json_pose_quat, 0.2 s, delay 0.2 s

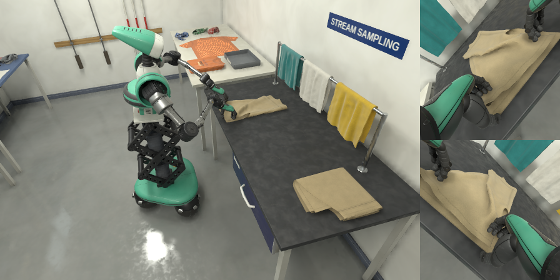R 504 -103 818, 1 0 -100, 99 17 1, 48, tips 15 15 124, 21 78 126, 4 79 126, -13 78 122, -27 81 110. L 511 122 820, 0 0 -100, -95 31 0, 58, tips 15 -10 124, 21 -83 125, 4 -84 126, -12 -84 122, -28 -86 109. Base. Camera 87 -1561 1830, 15 77 -62, 97 -24 -7
{"right": {"position": [0.504, -0.103, 0.818], "rotation": [0.004, 0.645, 0.764, 0.001], "gripper": 0.048, "thumb": [0.015, 0.015, 0.124], "index": [0.021, 0.078, 0.126], "middle": [0.004, 0.079, 0.126], "ring": [-0.013, 0.078, 0.122], "little": [-0.027, 0.081, 0.110]}, "left": {"position": [0.511, 0.122, 0.820], "rotation": [0.002, -0.588, 0.809, -0.001], "gripper": 0.058, "thumb": [0.015, -0.010, 0.124], "index": [0.021, -0.083, 0.125], "middle": [0.004, -0.084, 0.126], "ring": [-0.012, -0.084, 0.122], "little": [-0.028, -0.086, 0.109]}, "base": [0.000, 0.000, 0.000]}

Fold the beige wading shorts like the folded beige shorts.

{"right": {"position": [0.504, -0.103, 0.814], "rotation": [0.002, 0.645, 0.764, -0.001], "gripper": 0.049, "index": [0.022, 0.079, 0.126], "little": [-0.027, 0.081, 0.109]}, "left": {"position": [0.511, 0.121, 0.815], "rotation": [0.002, -0.587, 0.809, -0.001], "middle": [0.004, -0.084, 0.125], "little": [-0.027, -0.086, 0.109]}}
